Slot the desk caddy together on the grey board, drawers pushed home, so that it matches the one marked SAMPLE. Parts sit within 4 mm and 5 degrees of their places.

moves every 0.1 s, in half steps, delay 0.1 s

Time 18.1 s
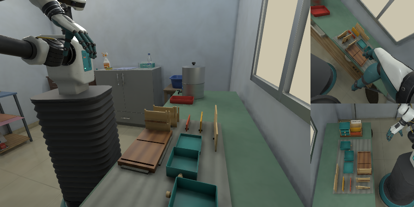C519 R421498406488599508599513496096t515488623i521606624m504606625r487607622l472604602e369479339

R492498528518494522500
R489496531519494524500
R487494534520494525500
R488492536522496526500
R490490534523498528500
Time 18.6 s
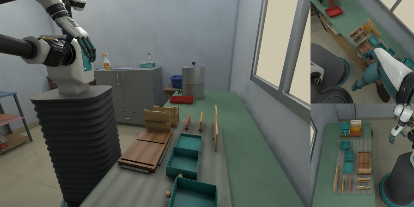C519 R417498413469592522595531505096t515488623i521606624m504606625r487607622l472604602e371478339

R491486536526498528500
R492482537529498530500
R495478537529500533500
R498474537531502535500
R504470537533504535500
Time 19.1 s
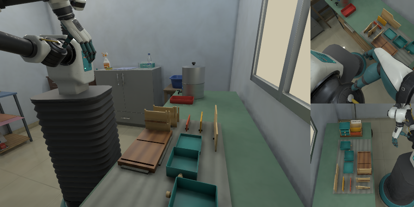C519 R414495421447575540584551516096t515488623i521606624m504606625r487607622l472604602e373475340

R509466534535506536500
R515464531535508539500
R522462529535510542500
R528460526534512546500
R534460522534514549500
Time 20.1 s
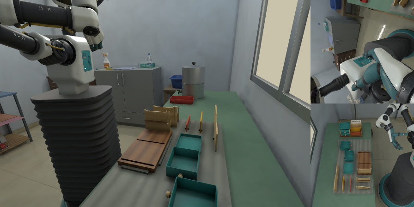C519 R425475433434487574535582546096t515488623i521606624m504606625r487607622l472604602e383470340

R573480484534516571500
R581488475536516573500
R590500467536516576500
R595512458537518577500
R602530451537520580500
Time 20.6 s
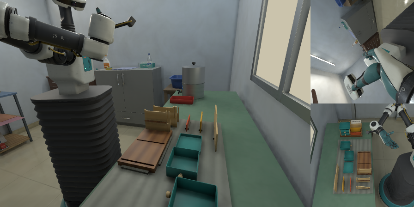C519 R445469427469434568493573568096t515488623i521606624m504606625r487607622l472604602e390471340

R610550442539526584500
R620576435538532591500
R626600429532538597500
R612604435522538593500
R588588451512534580500
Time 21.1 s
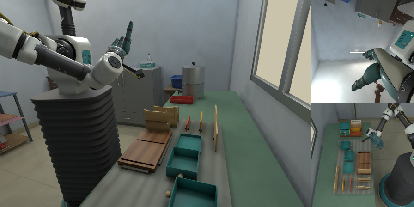C519 R476484410541418541473532591096t515488623i521606624m504606625r487607622l472604602e395479339

R564566467506528566500
R550550479501522557500
R543540483501520551500
R538534486503518547500
R531530488504516545500
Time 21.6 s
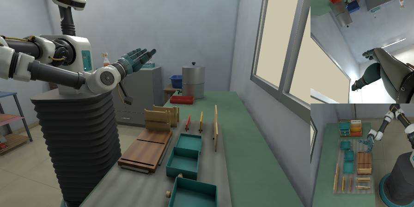C519 R495502400586453522482513598096t515488623i521606624m504606625r487607622l472604602e387492337

R528530488505516544500
R524530490508516544500
R520530494510516542500
R515530495511516541500
R511530497512514542500
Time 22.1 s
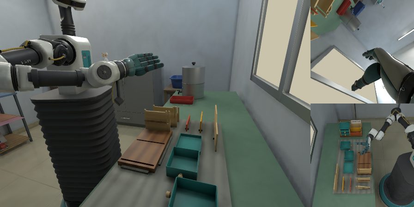C519 R502512395599488507493502600096t515488623i521606624m504606625r487607622l472604602e382507338

R507530498512514542500
R504528501512514539500
R502526504512512539500
R496526507512512539500
R493524507514512538500
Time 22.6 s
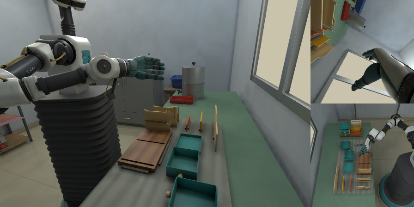C519 R503521394598522496506491599096t515488623i521606624m504606625r487607622l472604602e382522342

R490524510514512538500
R489522512514512538500
R486522512512510536500
R485522510512510536500
R483522509511510538500
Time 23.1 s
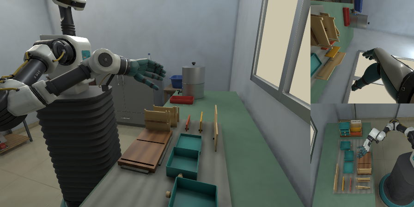C519 R500529395585552491520483596096t515488623i521606624m504606625r487607622l472604602e387533346

R482524510512510539500
R479524510511510538500
R475522509509510537500
R473520508508510538500
R473520508508508538500
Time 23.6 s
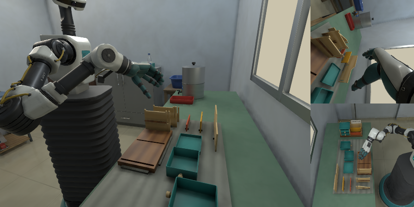C519 R494536397563577491534483592096t515488623i521606624m504606625r487607622l472604602e393539351

R472520506507508537500
R470518505505508535500
R472516504505508535500
R472514504505506532500
R472512504504504531500
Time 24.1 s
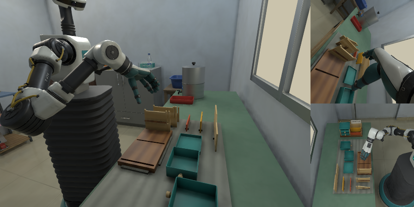C519 R486542397536593492545490589096t515488623i521606624m504606625r487607622l472604602e399542354

R470510502502504530500
R473506502502504527500
R475504501501504525500
R476504502501504523500
R479502502500504520500
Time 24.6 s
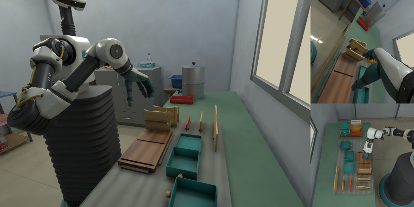C519 R478546397512599494549500587096t515488623i521606624m504606625r487607622l472604602e402542355

R482500499499502518500
R483500500499502516500
R486500500499502513500
R489498500499502510500
R492496500499500507500
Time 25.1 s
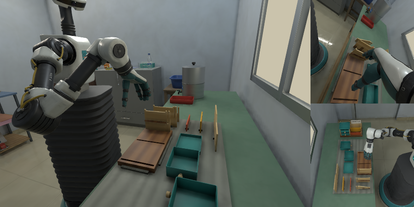C519 R473547397497600494551507586096t515488623i521606624m504606625r487607622l472604602e404543355

R494496503499500504500
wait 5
R499496504
hold
R499496504
R499496504
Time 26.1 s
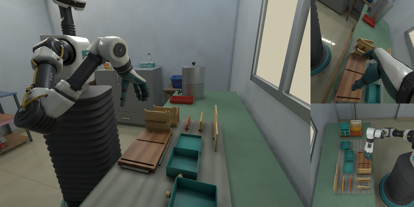C519 R472547397493600493551510586096t515488623i521606624m504606625r487607622l472604602e405543356

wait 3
Rr500497501
Ri501500500m501500500r500476499l501488505
Ri502500500m502500500r501442481l504457504
Ri502500500r502440455l507437481
Rr503462450l506450456
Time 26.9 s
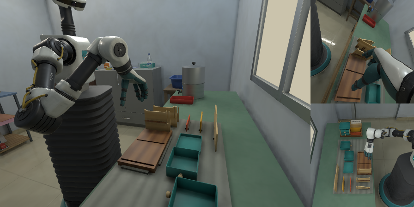C519 R472546397493600493551510586096t515488623i522605624m505606625r488562613l474575609e405543356

Rl503478457
Rl500499475
Rr500500497l500500494
Rr500501496l500500497 B501501500
B503508499
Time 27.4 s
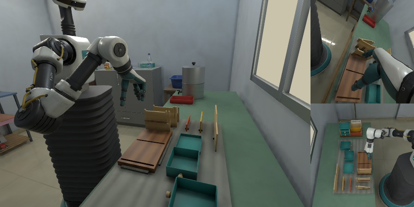C519 R472546397493600493551510586096t515488623i523606624m506606625r490540570l478538562e405543356

Rr500500498 B508519496
Rr500500499 B514531494
B519542492
B523552491
B526557489
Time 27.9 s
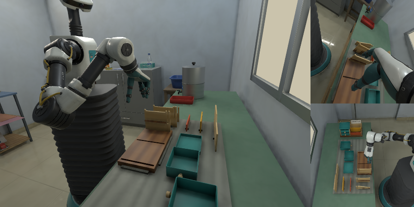C519 R477546409493600493553509585096t515488623i523606624m506606625r490540566l478539560e410544368

B527560489
B527560489
B526557489
B524552490
B520545492
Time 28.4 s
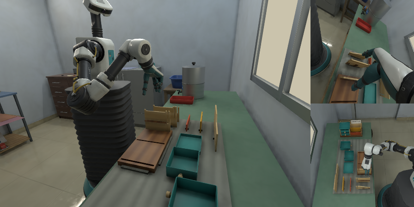C519 R492546434493599493556510582096t515488623i523606624m506606625r490540566l478539560e422543395

B515536493
B510524495
B505512498
hold
hold
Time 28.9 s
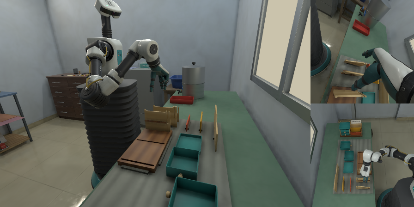C519 R499546446493599493557510581096t515488623i523606624m506606625r490540566l478539560e428542409

hold
hold
hold
R507512501501494499500t500509501i501487501m500491500
R514528494503486497500t500512501i501485501m500488500
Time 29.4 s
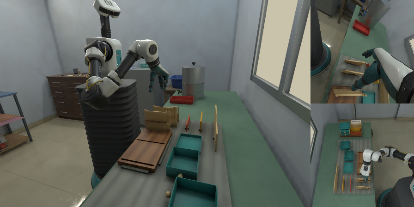C519 R499546445493600493557510582096t515488623i523605624m506606625r490540566l478539560e429543409

R522548488506476494500t500513501i500487500m500488500
R529558487507470493500t500512500i500489500m500488500
R531562488508470494500t500513500i500488500m500488500
R525556491507474493500t500512500i500488500m500488500
R515544495504482496500t500512500i500488500m500488500
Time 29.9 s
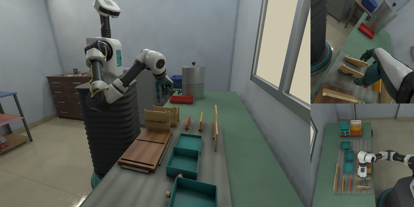C519 R506561442499600499537501593056t515511624i524580625m506584625r490540566l478539560e432551417

R506532497t500511500i500488500m500488500
R500516500t500510500i500495500m500488500
R499504501499500499500t500508500i500496500m500495500
Rt500503500m500496500
Rt500499500i500499500m500499500
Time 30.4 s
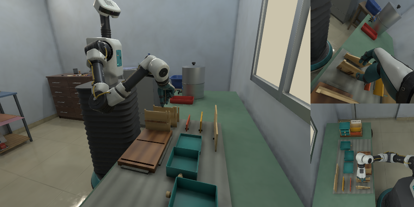C519 R507566441500600499533501594032t515524624i524570625m506570625r490540566l478539560e431553420

Rt500506499i499495499m500495499r500500499l501501499
Rt500501500i500499500m501499500r499500500
Rt500508498i500496499m500497499r500500499
Rt500499500i500502500m500501500r500500501
R499496501
hold
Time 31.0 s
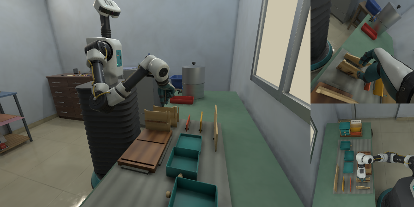C519 R507566441500600499533501594025t515527624i523567625m506567625r490540566l479539559e431553420

hold
hold
R497510500500498500500t500504500i500497500m500496500
R499526499r500500499
R497536500i500496500m500496500
R499536501501500499500t500503500i500496500m500496500
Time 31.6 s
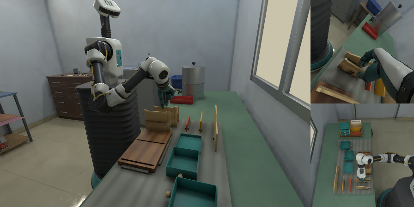C519 R507569441500600499533501595021t515529624i523566625m506564625r490540566l479539559e431554420

R499528501t500503500m500496500
R499520501i500496500m500496500
Rt500503500i500496500m500496500
Rt500503500i500496500m500496500
Rt500503500i500496500m500496500
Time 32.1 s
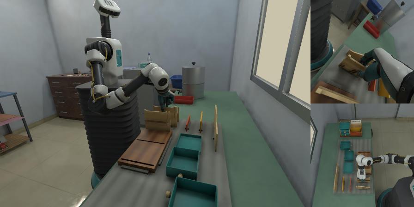C519 R506575441500600500533500595011t515533624i523560625m506559625r490540566l479540559e428557422

Rt500503500i500496500m500496500
Rt500503500i500496500m500496500
Rt500503500i500496500m500495500
Rt500499500i500496500m501500500
Rt500501500i500499500m500499500
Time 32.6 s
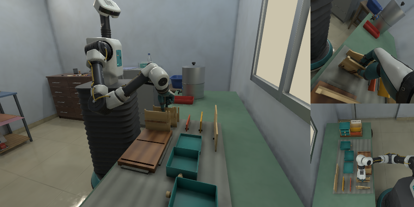C519 R506575441500600500533500595004t515535625i524554625m506554626r490540566l479540559e429557422

Rt500509497i499498499m500497498r500500499
Rt501517494i499495497m499493496r500500497l500500497
Rt502519493i498493497m499491495
Ri498492497r500500497
Rr500500497l501500498
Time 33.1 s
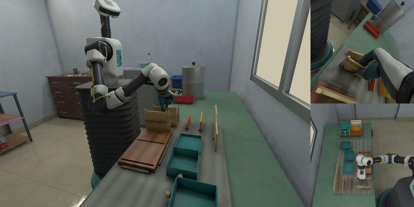C519 R506575441500600500533500595001t515537624i523554625m506553625r490540563l479540556e429557422

Rl501501498
Rr500500497l501501498
Rr500500497l500500498
hold
Rr500501497l500500498
Rr500498500l501498501
Rl501499501
hold
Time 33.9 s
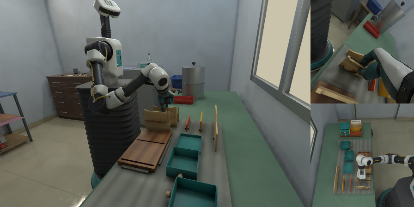C519 R506575441500600500532500595001t515537624i523554625m506553625r491539558l479539553e429557422

Rl501499501
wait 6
R500482503
R499466501
R497448494500498500500
R494438483501496499500
R489420471503494494500
